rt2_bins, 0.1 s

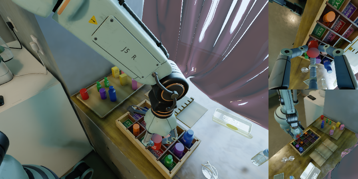R 335 -231 114, 0 1 -100, 99 -17 0, 32, tips 0 -25 146, 21 12 146, -21 11 146. Base. Camera 102 -340 573, 55 48 -68, 64 -77 -3

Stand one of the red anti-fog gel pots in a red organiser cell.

0 128 127 126 128 128 128 223 128 128 128 128 128 128 128 128 128 128 128 128
